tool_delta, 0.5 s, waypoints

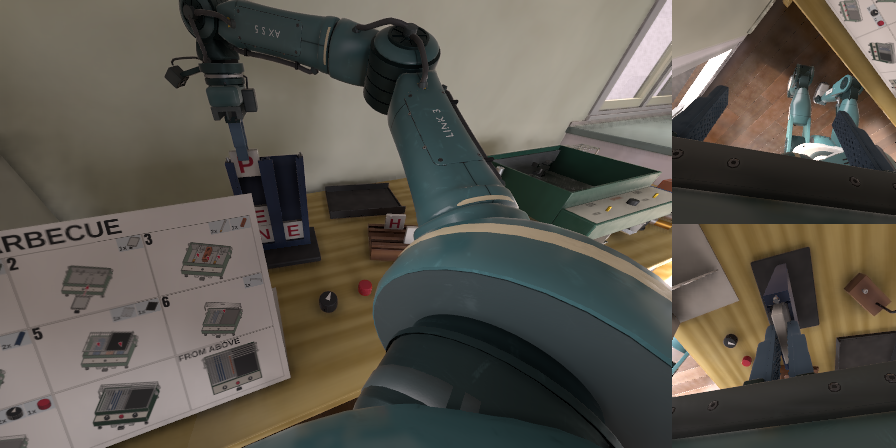R -192 155 463, 0 100 0, -21 1 98, 9. L -399 82 -128, -1 100 0, 64 1 77, 110. Base. Head -50 36. Camera 1192, 0 59 81, 100 0 0

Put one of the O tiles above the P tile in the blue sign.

R500500493500500500516 L500500500 B500500500 E500500
